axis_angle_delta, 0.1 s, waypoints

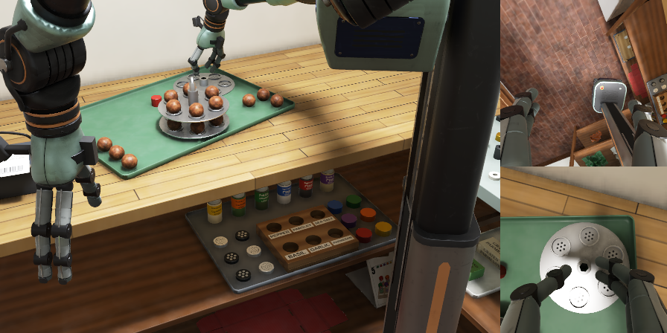R 440 -717 922, 27 -22 -94, -64 -77 0, 34, tips 0 -26 146, 12 25 147, -12 25 147. L 418 366 1153, 0 0 -100, 0 -100 0, 126, tips 0 75 145, 12 -74 147, -12 -74 147. Base. Camera 143 951 1620, 8 -85 -52, -100 -9 -1

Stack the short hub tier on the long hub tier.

right position: 0.1 0.0 -0.7; rotation: 0.34 0.51 0.79 0.9; gripper: 3.2; thumb: 0.0 0.3 -0.1; index: 0.0 -0.2 0.0; middle: 0.0 -0.2 0.0
left position: 0.0 0.0 0.0
base: 0.0 0.0 0.0
